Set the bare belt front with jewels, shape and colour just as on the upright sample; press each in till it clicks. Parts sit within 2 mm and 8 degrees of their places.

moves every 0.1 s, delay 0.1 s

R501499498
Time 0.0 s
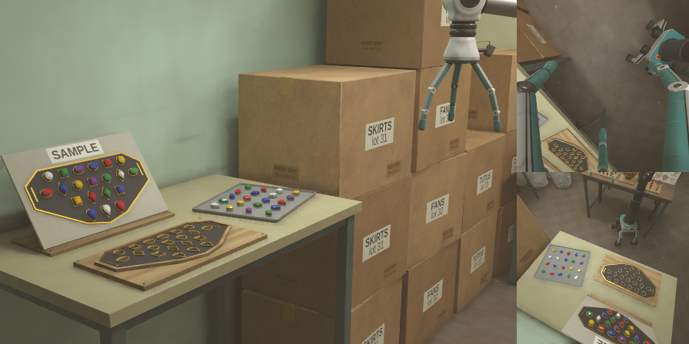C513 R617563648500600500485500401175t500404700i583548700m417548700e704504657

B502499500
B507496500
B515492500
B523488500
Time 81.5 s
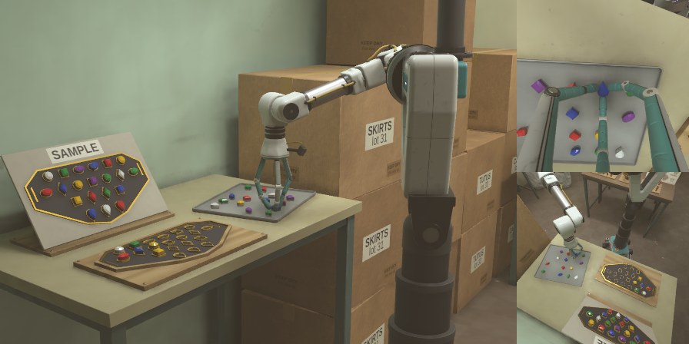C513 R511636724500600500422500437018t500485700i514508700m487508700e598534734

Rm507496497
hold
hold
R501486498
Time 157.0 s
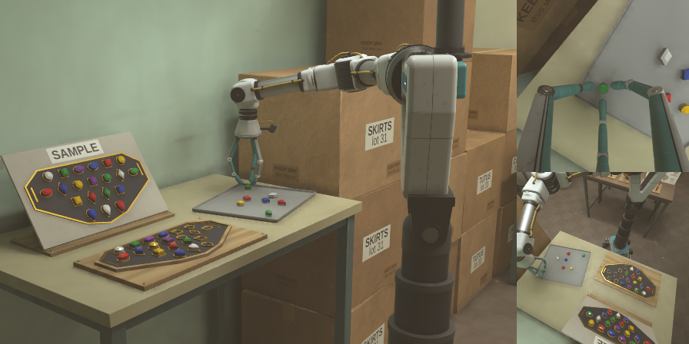C513 R491632783500600500464500407032t500477700i519511700m480511700e567540732

R501507498
hold
hold
hold
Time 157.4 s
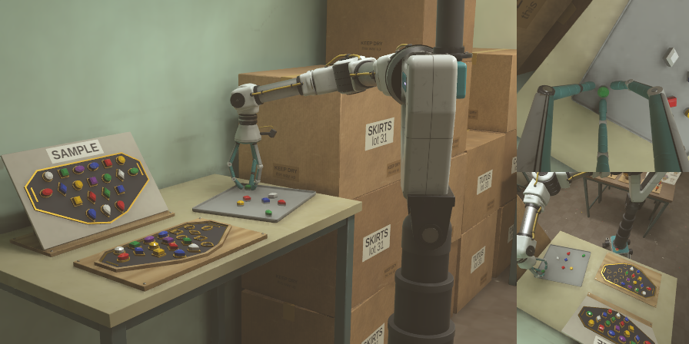C513 R491636783500600500464500407032t500477700i519511700m480511700e566541731

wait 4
R501497498
hold
hold
R501498498t500506500i495497500m506497500
Rt500511500i490494500m510494500
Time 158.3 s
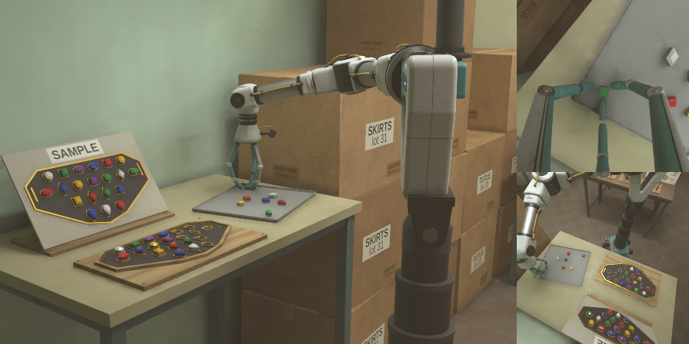C513 R491636783500600500464500407032t500477700i519511700m480511700e566541731

Rt500503499i496497499m505497499
Rt500507498i490494497m510494497
Rt500507497i491495496m509495496
Rm508496497
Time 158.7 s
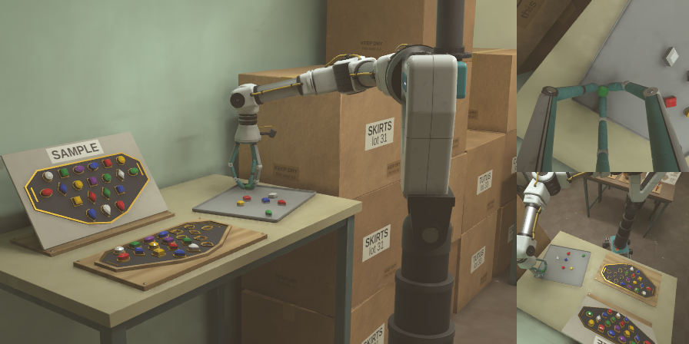C513 R491636783500600500464500407018t500484699i514507699m487507699e566541731

hold
hold
R501485497m508495497
R500473494500499500500
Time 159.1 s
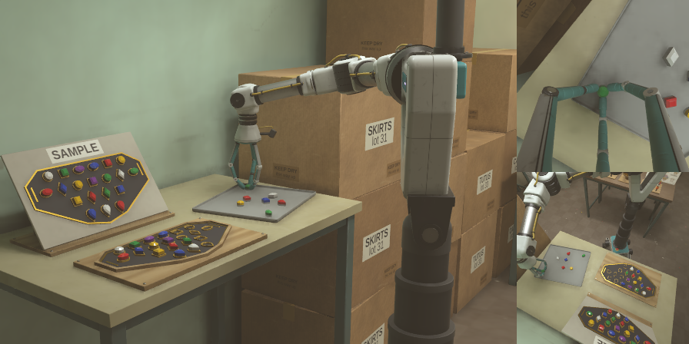C513 R491636783500600500464500407017t500485699i513508699m487507699e566541731

R496466480500498500500
R491468462500497500500
R484477442500497500500
R480487429500496500500
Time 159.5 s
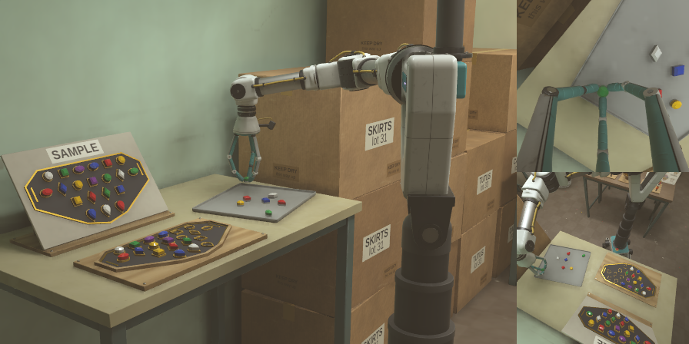C513 R489628778500600500466500406017t500485699i513508699m487507699e570538732

R477493420500496500500e499497500
R477497417499496500500
R476497416499496500500
R477499416499496500500
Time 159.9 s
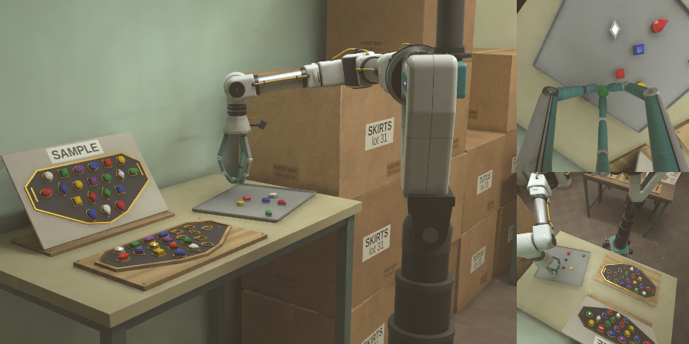C513 R482624754500600501470501405017t500485699i513508699m487507699e572537733

R476499415499496500500
R476499416499496500500e473503493
R476499416499496500500e468503491
R477498416500496500500e465502489
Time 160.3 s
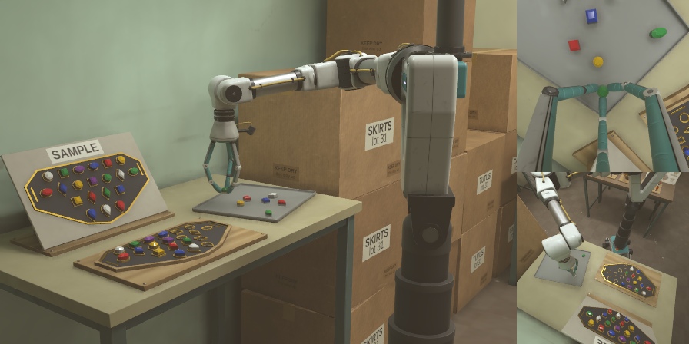C513 R474625727500600500475500403017t500485699i513508699m487507699e565538731

R477498416500496500500
R477498416499496500500
R476499416499496500500
R476499416499496500500
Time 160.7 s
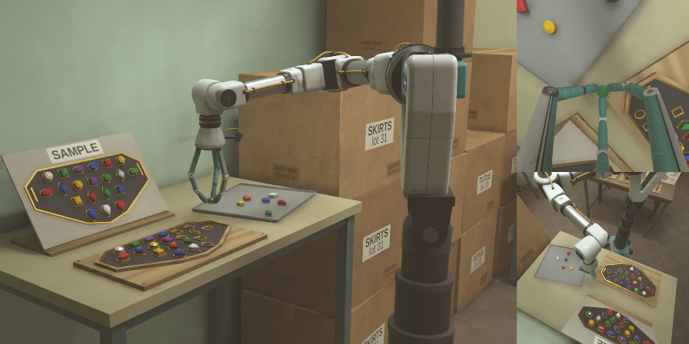C513 R466624699500600501479501402017t500485699i513508699m487507699e552539727

R476499416499496500500e451506472
R477499418500496500500
R479502425500497501500
R482506435500497501500
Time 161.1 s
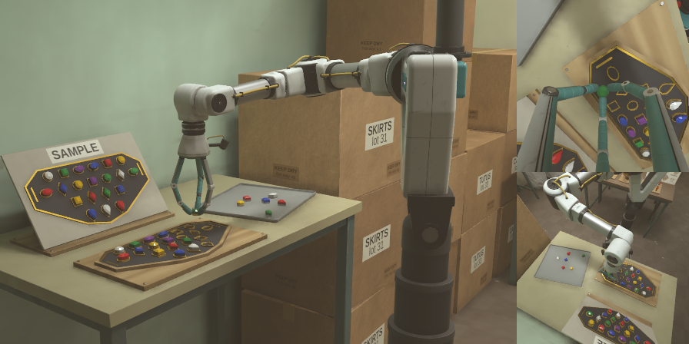C513 R457625672500600500483500401017t500485699i513508699m487507699e536542718

R487513452499497501500
R492516468499497501500
R496514482
R499507492500499500500
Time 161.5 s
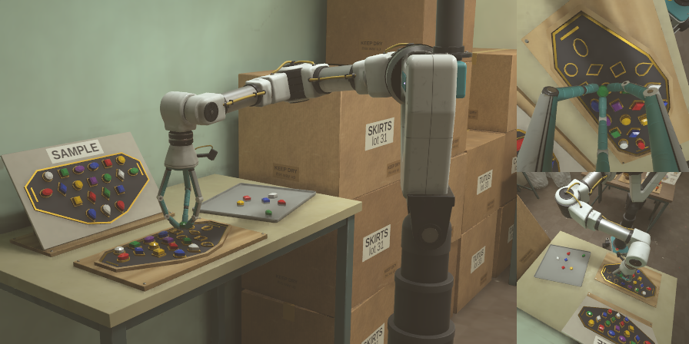C513 R452628655500600500487500401017t500485699i513508699m487507699e525545709

hold
Rt500505499i492494497
hold
hold
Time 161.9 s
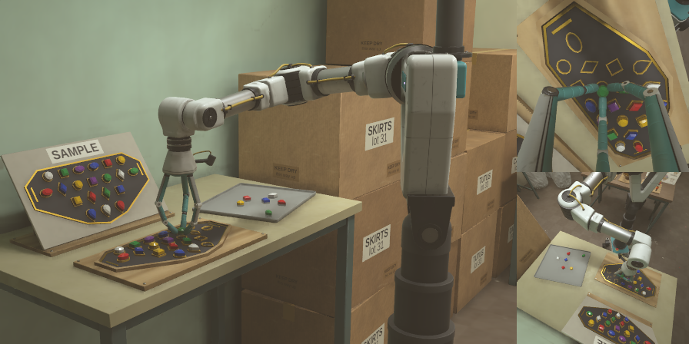C513 R451630653500600500488500401017t500485699i513507699m487507699e524546708

hold
R501499499
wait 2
R501502500500502500500
R500506500500503500500
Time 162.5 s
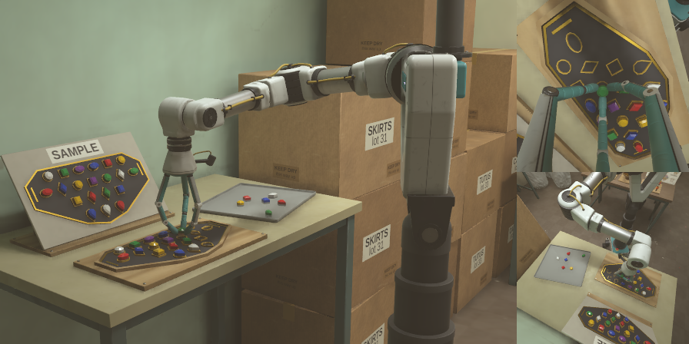C513 R451631653500600500488500401017t500484699i513507699m487507699e524546708

R500508500
R501507499
R501505498
hold
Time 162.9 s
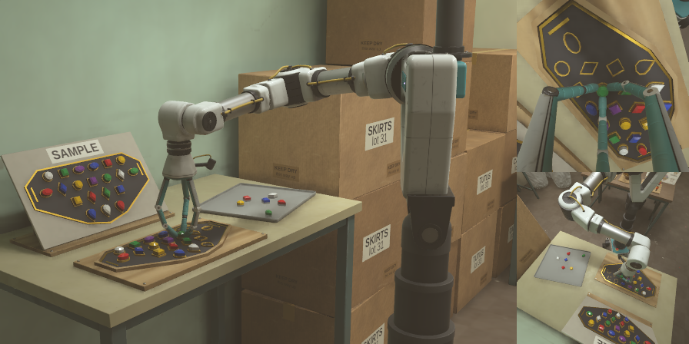C513 R451633653500600500485500401017t500484699i513507699m487507699e524547708

hold
R501500499t500505499i494497498m506497498
R501499499t500502500i498499500m502499500
Rt500499500i501500500m499500500
R501497499t500499500i501501500m499501500
R501492499t500498500i502501500m498501500
R502486499t500497500i502501500m498501500e501491503
R507485501t500495500i504503500m495503500
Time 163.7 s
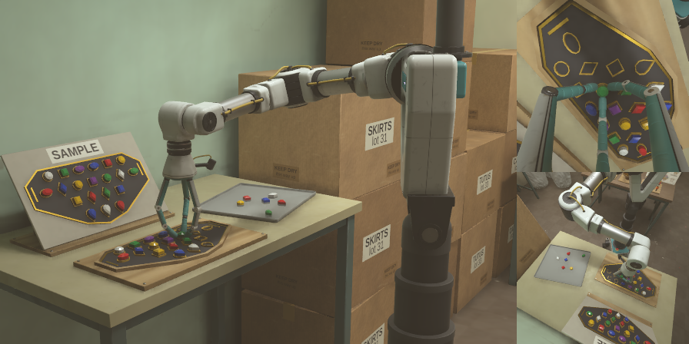C513 R451633653500600500485500401021t500483699i515508699m486508699e524547708

R513488504i504503500
R517493505
R516498505t500499500m499501500
R511504503
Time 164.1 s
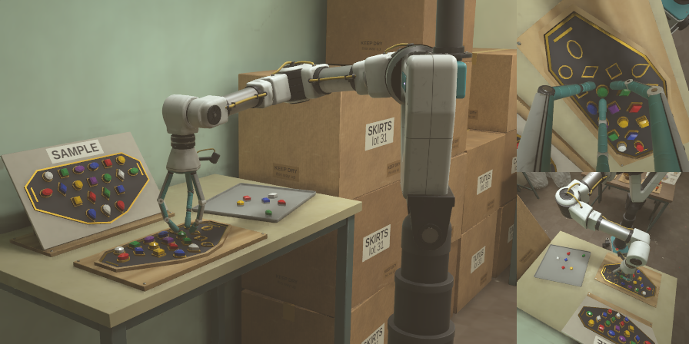C513 R454629654500600500485500401031t500478699i519511699m481511699e526545710

R506510501
R503512500
R502513499m499501501
hold
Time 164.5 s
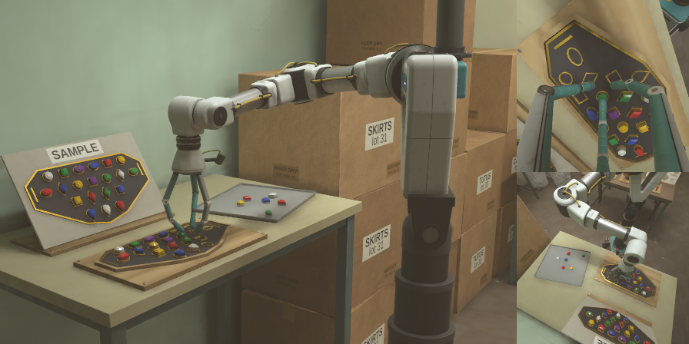C513 R456630655499600500485499401031t500477699i520511699m482510698e528545712

R503511500m497502503
R504510500501500498500m496503504
hold
Rm495504505
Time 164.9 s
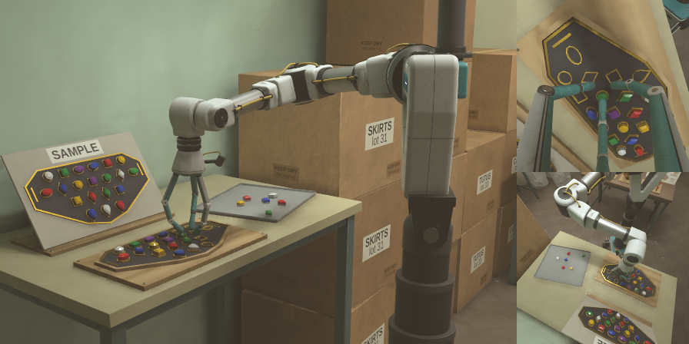C513 R456631655498600499485499401030t500477699i520511699m483509697e528546712

hold
R505504502501499498500m494505506
R506493504501497498500
R512485513501494497500m494505506
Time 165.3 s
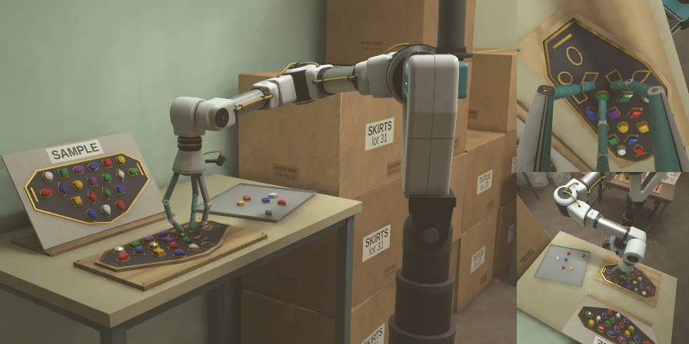C513 R456630655498600500486499401032t500477699i520511699m481511699e529546712

R521482526501489498500
R530482540500486499500m500499500
R540487552500483500500m503497497e552487534
R545493559500483500500m504497496e559487534
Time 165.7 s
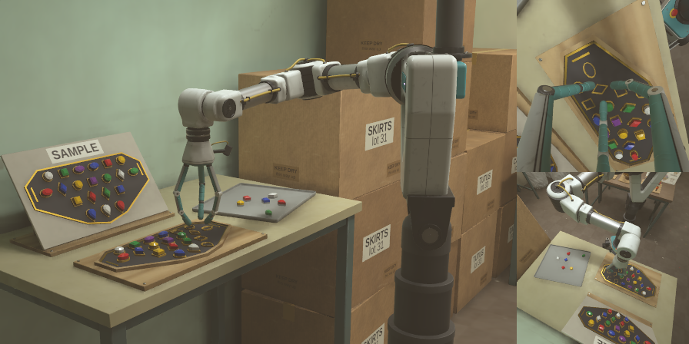C513 R463626665499600500498500400035t500477699i520511699m477514703e535543717

R547496562500482499500
R548498563500483499500m501499499
R548498564501483499500
R549499564501483500500
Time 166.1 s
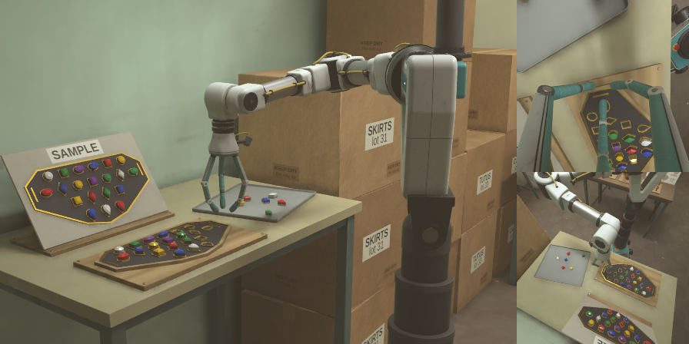C513 R478625685500600499517500402032t500477699i520511699m480512699e555539728

R548498564501482500500
R549499564500482500500
R548499564500482499500
R548499565501483500500
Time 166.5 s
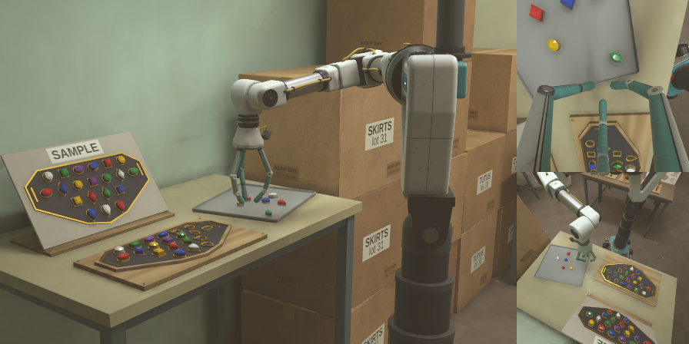C513 R494625707500600500537500407032t500477699i520511699m480512699e578537734

R548498565501483500500
R546501561501483500500
R541504554500483500500
R532510542501484500500
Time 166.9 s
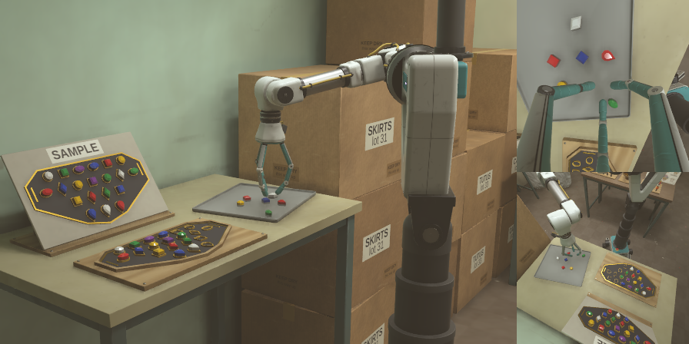C513 R509625728499600500554500416032t500477699i520511699m480511699e598533734

R522516529501486500500
R514516517501489499500
hold
hold
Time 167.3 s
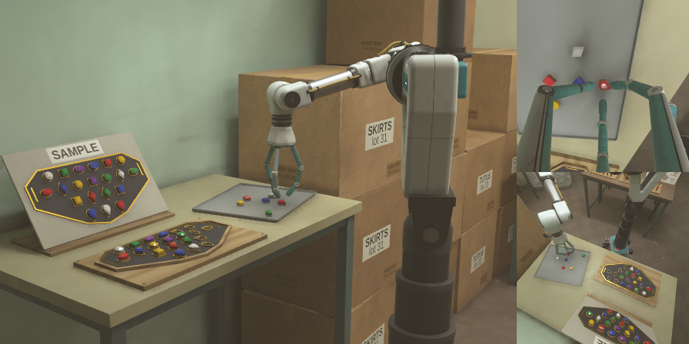C513 R516630738500600500566500425032t500477699i520511699m480511699e605531733

hold
hold
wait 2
R501505499
R501511499
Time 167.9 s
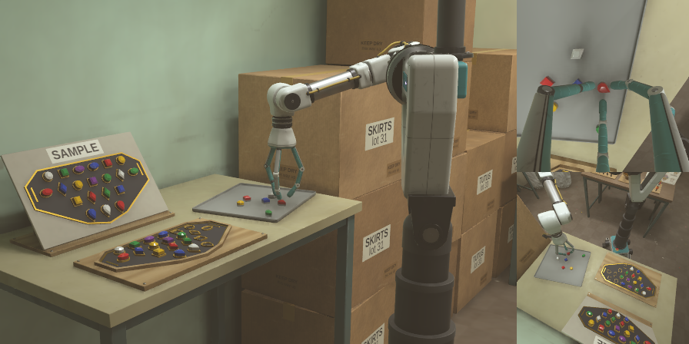C513 R517631738500600500567500426032t500477699i520511699m480511699e605531733

R501514499
R501512499
R501508499
hold
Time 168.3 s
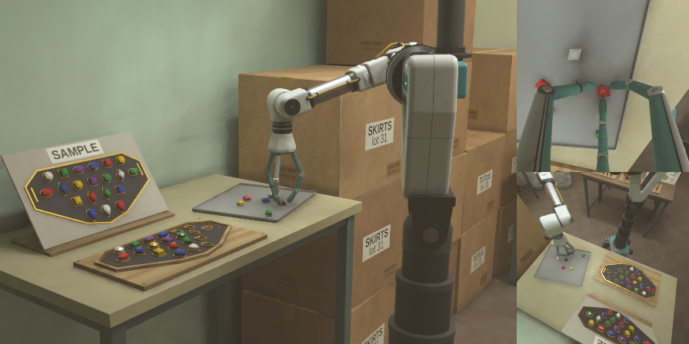C513 R517635738500600500567500426032t500477699i520511699m480511699e604532733

hold
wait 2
Rt500505500i495498500m505497500
Rt500511500i490495500m510494500
Rt500508500i494497500m506496500
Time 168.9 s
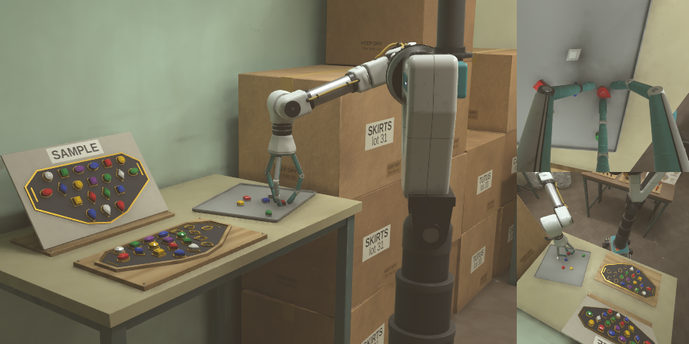C513 R517636738500600500567500426030t500478699i519511699m481511699e603532733

Rt500505499i494496498m506497498
Rt500506497i491495496m509495496
hold
Ri492496497m508495497
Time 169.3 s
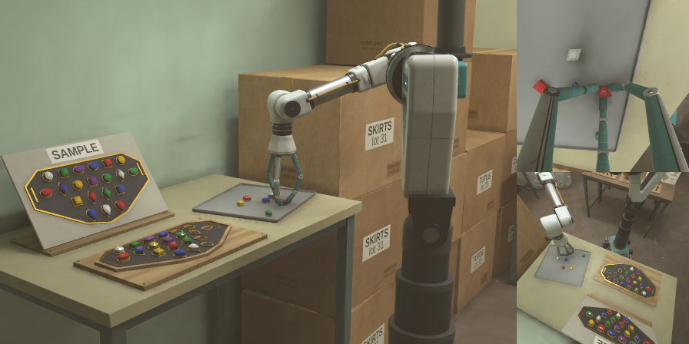C513 R517636738500600500567500426017t500485699i513507699m487508699e604532733

hold
hold
R500485498
R498473494
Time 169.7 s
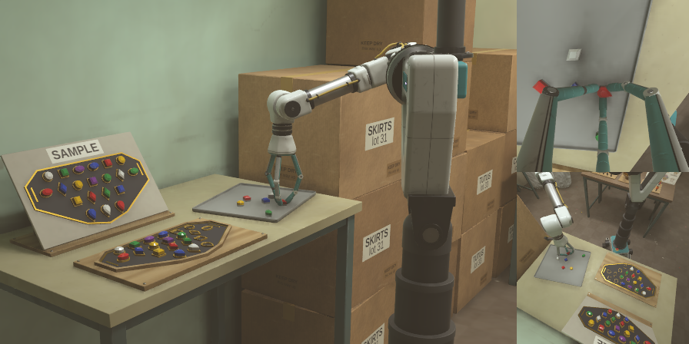C513 R517636738500600500567500426017t500485699i513507699m487508699e604532733

R492466481
R484469464500499500500
R474479445
R467488432
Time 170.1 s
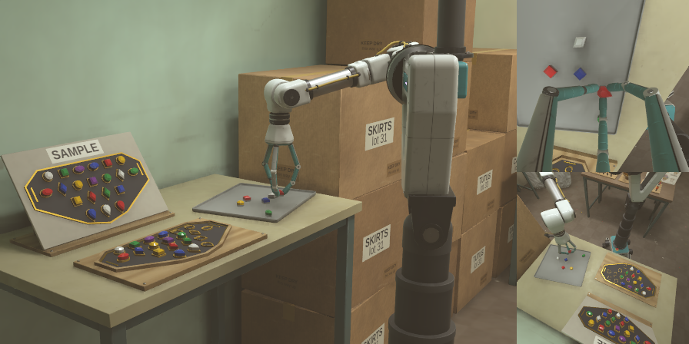C513 R513627732500600500568500426017t500485699i513507699m487508699e604531733

R464494424500499500500
R463497421e447511502
R463498420499498500500e440510498
R462498420e436508495
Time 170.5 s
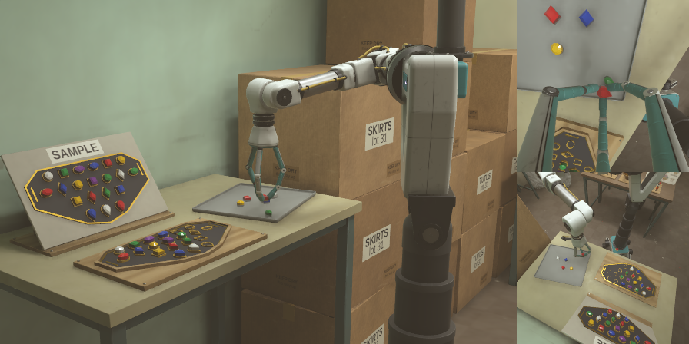C513 R501625708500600500568500427017t500485699i513507699m487508699e590535734

R462498421
R462498420
R463498420500499501500
R463498420
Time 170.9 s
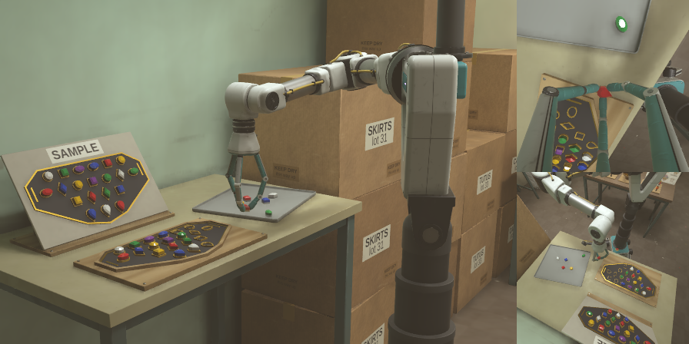C513 R488625682500600500569500428017t500485699i513507699m487508699e567538732

R463499420e429510469
R463500421499499500500e430507464
R466503428
R471506438t500504499i491497497
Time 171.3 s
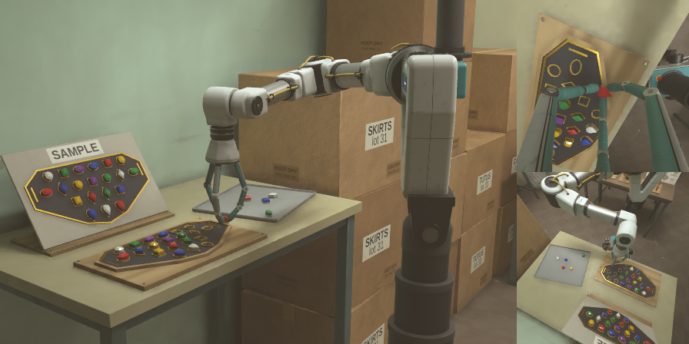C513 R476625656500600500570500429017t500485699i513507699m487508699e542542722

R479512454500499501500
R487516469
R494513483
R498508492
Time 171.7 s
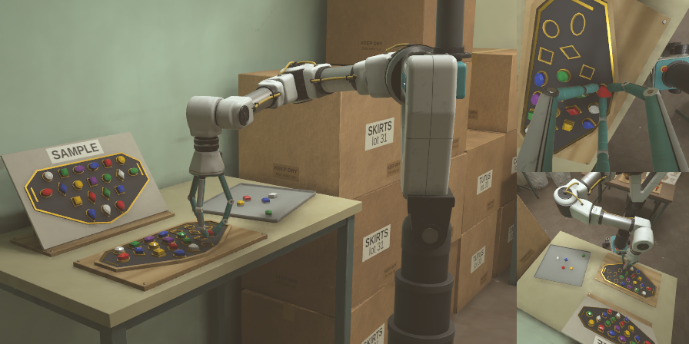C513 R468629642500600500571500429017t500485699i513508699m487508699e528545712

R500502497
hold
hold
R501502499500498500500
R501505500500496500500
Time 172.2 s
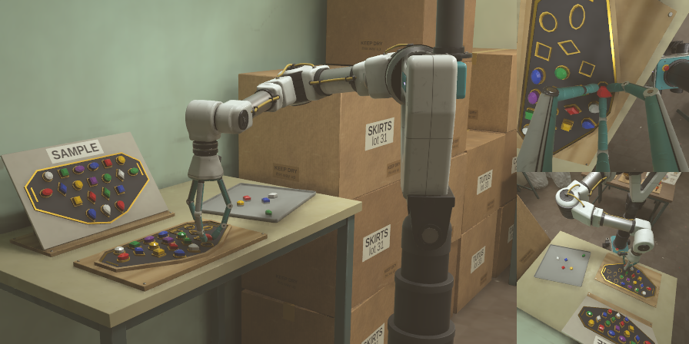C513 R468631641500600500571500429017t500485699i513508699m487508699e526546710

R501508500
R501507499
R501505499
hold
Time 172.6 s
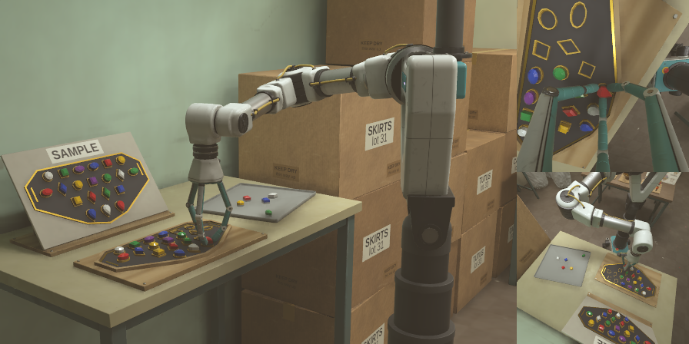C513 R468633641500600500573500432017t500485699i513508699m487507699e527547710

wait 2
R501499499t500502500i496498499m504498499
Rt500499500i500500501m500500501
R501498499i501501500m499501500
R501497499t500499500i501501500m499501500
R500491499t500498499i502501499m498501499
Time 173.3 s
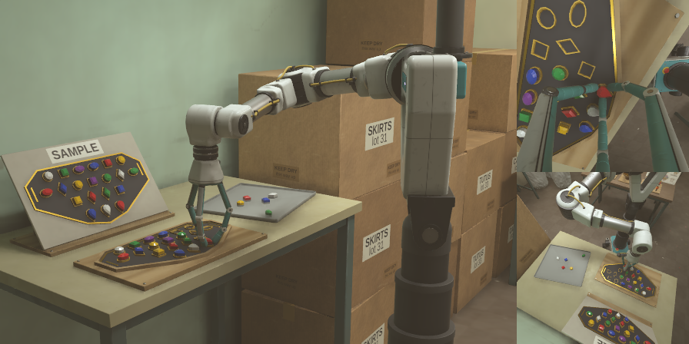C513 R468633641500600500573500432020t500484699i514508700m485508700e527547710

R501486499t500497500i503502500m498501500
R503485504t500495500i505503500m496502500
R506488509
R507493512m497502500
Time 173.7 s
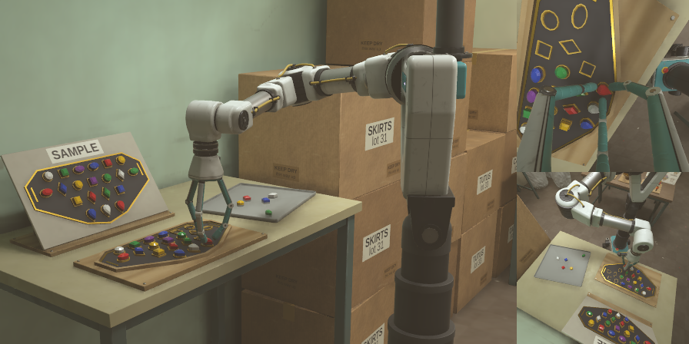C513 R468630641500600500573500432026t500480699i517510699m483509699e527546711

R506498512
R504504508i501500500
R503509504t500499500
R502512500
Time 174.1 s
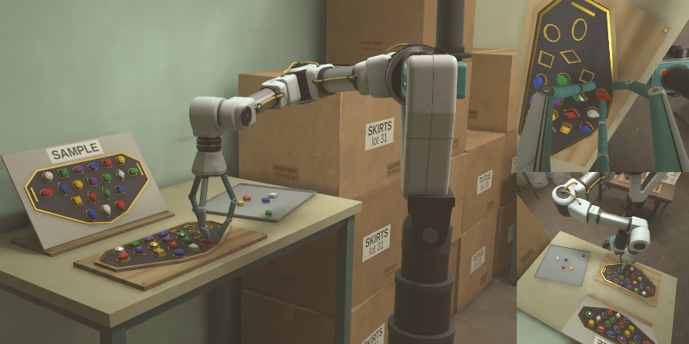C513 R470629645500600500573500432032t500478699i519512699m480511699e530545714

R502513499m500500501
hold
R502511501m498501503
hold
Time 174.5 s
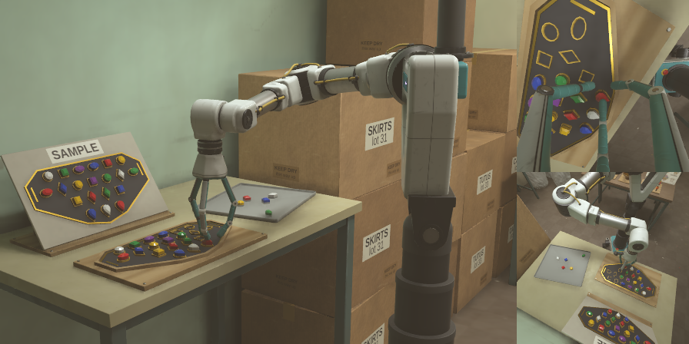C513 R470631645499600499573500432031t500477699i520511699m482510697e531546714

Rm497502504
Rm496502505
hold
R503504502502501498500m495502506
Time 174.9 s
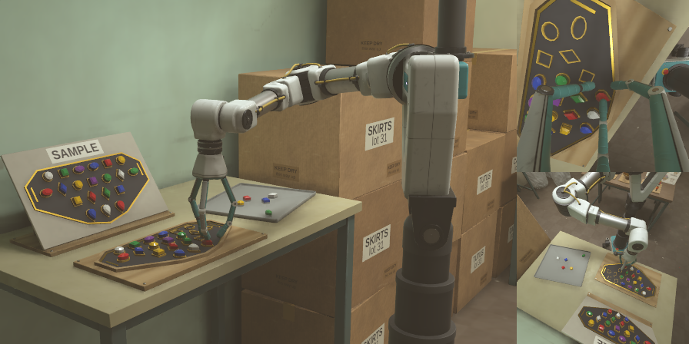C513 R469631645498600498573500432031t500477699i520511699m482511697e531547714

R503495504502503498500
R505488512502508499500m495502505
R507483524502514499500m496501503
R509482538502519500500e526485520
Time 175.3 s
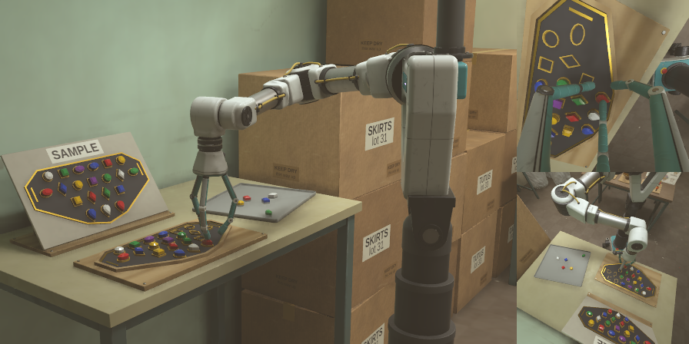C513 R470629647500600499570499428035t500477699i520511699m477513702e532546715

R511485550501522500500m503499498
R513492558500523500500m504499497
R514496563500524500500
R514497565500524500500
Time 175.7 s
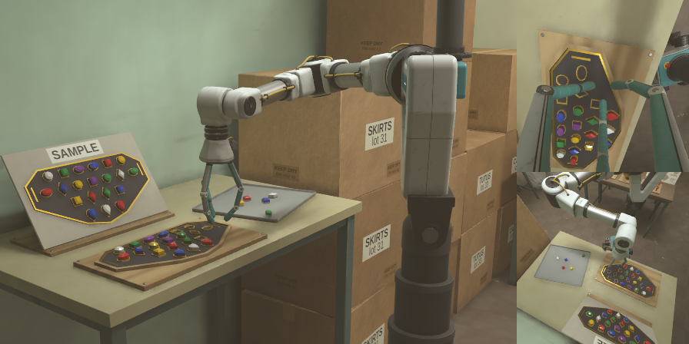C513 R474625664500600500550500414033t500477699i520511699m480512700e542542722

R514498565501524500500
R513498565501523500500
R513499565501523499500
R514499565500524500500
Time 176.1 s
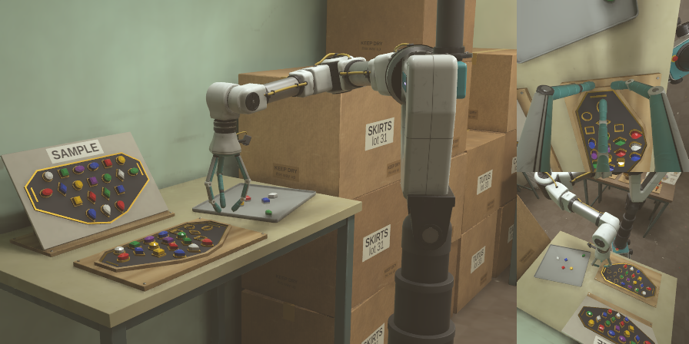C513 R478625686499600500526500403033t500477699i520511699m480512700e557540729

R514499565500524500500e536492510
R514498565500524500500
R514498565501523500500
R514498565501523500500
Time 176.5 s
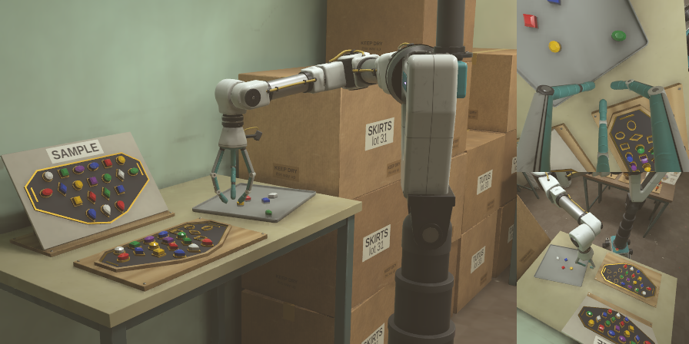C513 R482625708500600499498499400033t500477699i520511699m480512700e569538732

R514499565501523500500
R513499565500524500500
R513500565500524500500
R513502561501524500500
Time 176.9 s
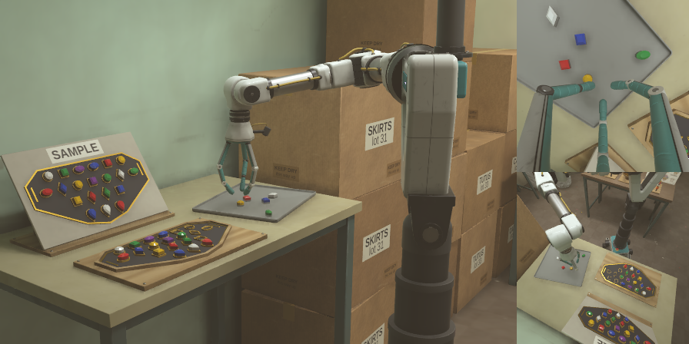C513 R486625729500600499472499404033t500477699i520511699m480512700e577537734

R512506554501523500500
R510510542501521500500
R507515528501518500500
R504514516501514500500
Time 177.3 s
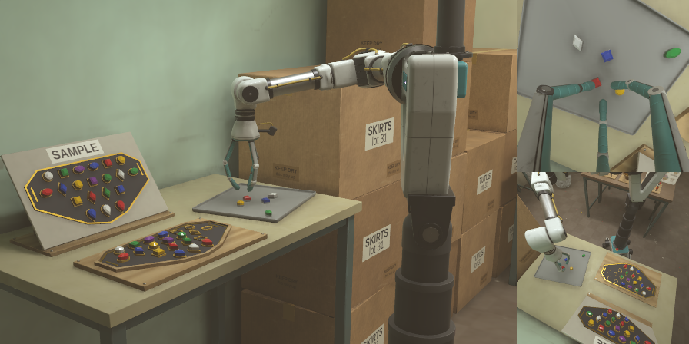C513 R490627747500600500449500414033t500477699i520511699m480512700e580537734

hold
hold
R501500499
hold
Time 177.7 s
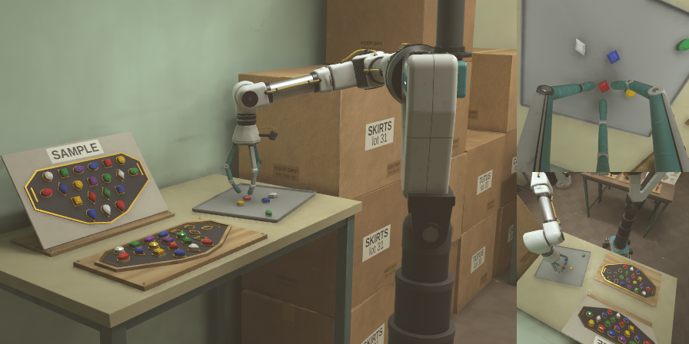C513 R490631750500600500441500420033t500477699i520511699m480512700e580538734

hold
R501505499
R501510499
R501514498
R501512499
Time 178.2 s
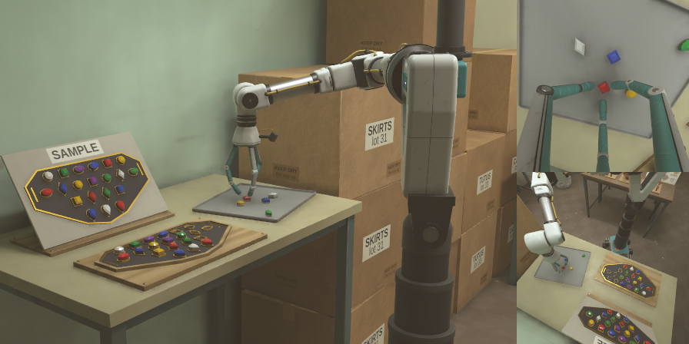C513 R490632750500600500441500419033t500477699i520511699m480512700e579538734

R501507499
R501503499
hold
hold
